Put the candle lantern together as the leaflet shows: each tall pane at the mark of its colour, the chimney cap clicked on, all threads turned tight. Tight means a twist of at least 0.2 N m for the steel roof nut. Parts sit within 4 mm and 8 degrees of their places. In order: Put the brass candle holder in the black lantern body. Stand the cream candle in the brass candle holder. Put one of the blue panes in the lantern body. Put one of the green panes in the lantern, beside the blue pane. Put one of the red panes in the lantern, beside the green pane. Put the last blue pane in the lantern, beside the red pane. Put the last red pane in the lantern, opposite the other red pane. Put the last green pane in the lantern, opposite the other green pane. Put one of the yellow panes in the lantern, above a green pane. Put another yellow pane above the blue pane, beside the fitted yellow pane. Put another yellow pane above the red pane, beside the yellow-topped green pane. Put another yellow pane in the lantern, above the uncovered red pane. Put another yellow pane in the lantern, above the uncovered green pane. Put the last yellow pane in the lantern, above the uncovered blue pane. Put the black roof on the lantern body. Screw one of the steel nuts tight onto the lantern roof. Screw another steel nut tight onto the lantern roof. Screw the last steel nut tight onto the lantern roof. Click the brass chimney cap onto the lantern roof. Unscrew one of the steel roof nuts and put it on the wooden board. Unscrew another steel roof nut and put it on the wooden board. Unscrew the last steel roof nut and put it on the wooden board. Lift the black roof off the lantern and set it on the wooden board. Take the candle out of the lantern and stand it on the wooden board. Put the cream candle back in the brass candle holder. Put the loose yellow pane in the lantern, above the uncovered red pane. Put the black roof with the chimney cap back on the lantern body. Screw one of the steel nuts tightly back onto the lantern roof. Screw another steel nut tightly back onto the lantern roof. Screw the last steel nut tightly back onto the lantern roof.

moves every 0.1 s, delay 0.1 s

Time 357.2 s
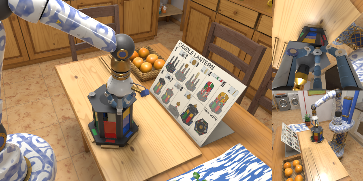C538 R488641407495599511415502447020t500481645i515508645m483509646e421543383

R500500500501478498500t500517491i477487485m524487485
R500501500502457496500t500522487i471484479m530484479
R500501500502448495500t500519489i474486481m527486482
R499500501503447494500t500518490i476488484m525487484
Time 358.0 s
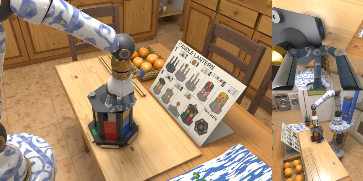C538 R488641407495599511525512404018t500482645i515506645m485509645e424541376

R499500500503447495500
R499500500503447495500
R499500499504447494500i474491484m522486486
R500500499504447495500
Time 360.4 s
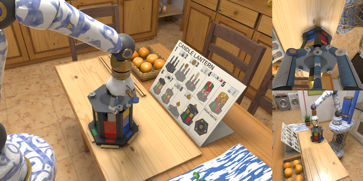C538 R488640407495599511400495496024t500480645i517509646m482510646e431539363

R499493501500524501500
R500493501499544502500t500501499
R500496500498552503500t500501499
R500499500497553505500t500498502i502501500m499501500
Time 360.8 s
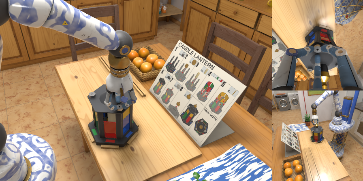C538 R488638408498599512408493540023t500481644i517509646m482510646e429538362

R500500500498554508500
R500500500498554509500
R501500500498554508500
R501500500497553506500
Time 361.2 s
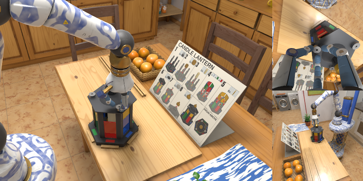C538 R488638407495599511468488594027t500479647i518510646m481511646e429539364

R500500500497553506500
R500500500497554506500
R500500500497554506500e496500507
R500500500497553505500
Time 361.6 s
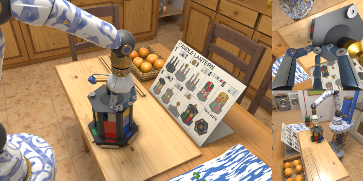C538 R488638407495599510549493587027t500478647i519510646m481511646e428539366

R500500500497553505500
R500500499497554505500
R500500499497554505500
R500500500497553505500
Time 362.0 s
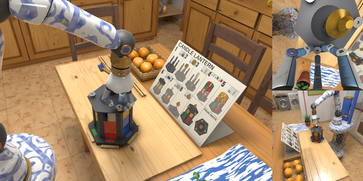C538 R488638407495599510597502524027t500478647i519510646m481511646e427539368

R500500500498553506500
R500499500498554505500
R500499500497554505500
R500500500497553505500
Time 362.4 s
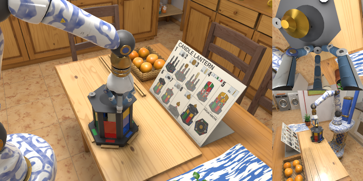C538 R488638407495599511583510445027t500478647i519510646m481511646e425539370

R500500500497553506500
R499500500497553506500
R500500500497554505500
R500500500497554505500
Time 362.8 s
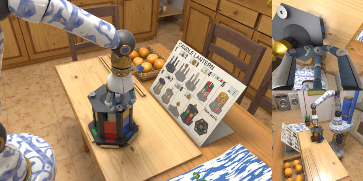C538 R488638407494599511515511402027t500478647i519510646m481511646e424540373

R500499500497553505500
R500499500497553505500
R500500500497554505500
R500500500497550505500e494504512
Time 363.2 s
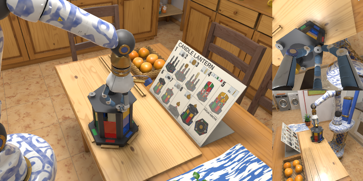C538 R488638407495599511437505422027t500478647i519510646m481511646e423541376

R500500500498531503500
hold
R501500499500501500500
hold
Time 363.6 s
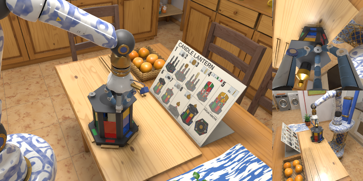C538 R488638408495599510413501451027t500478647i519510646m481511646e421542379

hold
R500504500
R501508499t500503500i498499500m502499500
R501507499t500503499i497499499m503498499
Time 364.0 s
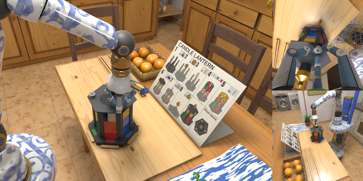C538 R488639407495599510413501451027t500479647i519510646m481511646e421542380

R500504500t500512495i485492493m514492493
Rt500520489i475486484m525485484
R501500500500496499500t500520489i474485482m527484482
R500500500501477498500t500513493i481490489m519489489
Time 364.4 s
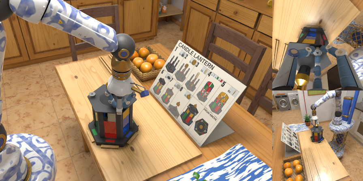C538 R488641407495599510413501450019t500484645i515508645m484510645e422542380

R500500500502457496500i482493490m520488488
R500500500503448495500t500514493i481493490m521489488
R500500500503447495500t500516491i479491487m524487485
R500500500503446495500t500519490i477489485m527487483
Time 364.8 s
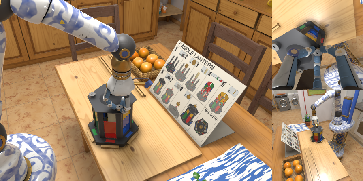C538 R488641407495599510461507408018t500484645i514507644m483508645e424542377

R499500500503446495500i477490486
R499500499503447495500t500518490i478490486
R499500499504447495500m526488484
R500500499504446494500
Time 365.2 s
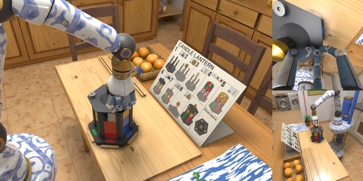C538 R488641408494599510541511410018t500483645i514506644m483508645e426541374

R500500499503446494500i478492487m525488485
R500500499503446495500
R500500498503446495500
R501500498503447495500
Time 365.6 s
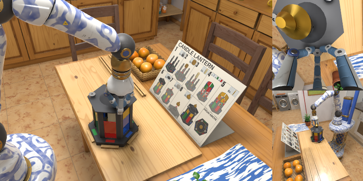C538 R488641408495599510595508470018t500483645i515506645m484508644e427540371

R501500499503447495500i476491486m524488486
R502500499504446495500
R502500499504446495500
R502500499504447494500
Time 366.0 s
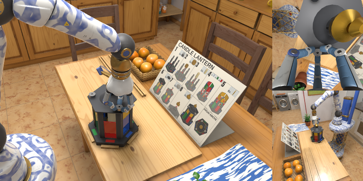C538 R488641407494599510587500550018t500484645i515507645m484509644e428540368

R502500499503447494500t500517491i476492485m522487487
R502500500503447495500
R502500500503447495500t500516492
R502500501504446494500
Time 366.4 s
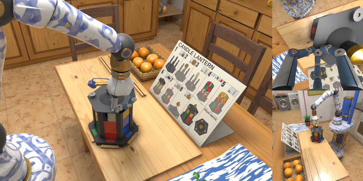C538 R487641407495599510523492597018t500484644i515507646m484509645e429539366

R502500501504446495500t500515492e502500499
R502500501503446495500
R502500502503447494500
R502500502504447494500
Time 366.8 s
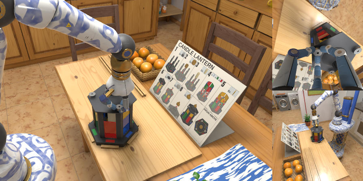C538 R488640407495599510444489582018t500485644i514508645m483509645e430539365

R501500502504446495500t500511495i483493490m518491490
R501500502503446495500t500504498i494498497m507497497
R500500503503451495500t500499500i501500500m500500499
R500499502503470497500t500499500i501500500m499500500
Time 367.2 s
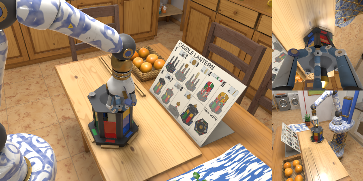C538 R488640407495599510401493514020t500484644i515509645m482510646e432539363

R500499502501489499500t500498500i501501500m499501500
R500497501m499501500
R500495501500504500500
R499494500500523501500m500500499
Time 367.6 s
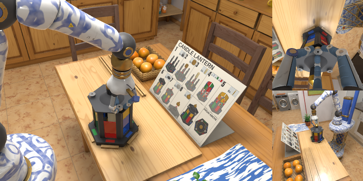C538 R488639407495599510400495497025t500481645i518510646m481510646e432539362

R499494500499544502500m501500500
R500496501499552503500
R500499501498553505500t500497502i502501501m500501501
R500500500498553507500t500499501i498499500m501499500
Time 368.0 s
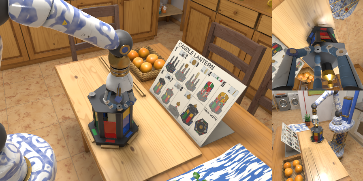C538 R488637407498599512418492557024t500481645i517510646m482510646e429538362

R500500500498553509500t500497502i502501501m500500501
R501500500498553508500
R501500500497553507500
R499500500497553506500
